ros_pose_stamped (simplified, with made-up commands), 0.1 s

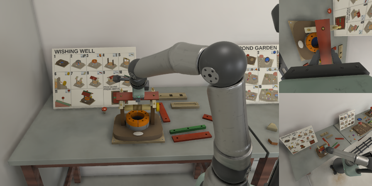R 472 -185 1122, 28 -51 -82, 39 -71 58, 38. Camera 71 585 1611, 40 -78 -48, -89 -45 -1
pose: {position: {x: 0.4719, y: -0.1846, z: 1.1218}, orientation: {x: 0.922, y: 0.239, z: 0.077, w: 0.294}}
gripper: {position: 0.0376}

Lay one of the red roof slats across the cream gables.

pose: {position: {x: 0.4720, y: -0.1846, z: 1.1218}, orientation: {x: 0.922, y: 0.239, z: 0.078, w: 0.294}}
gripper: {position: 0.0486}
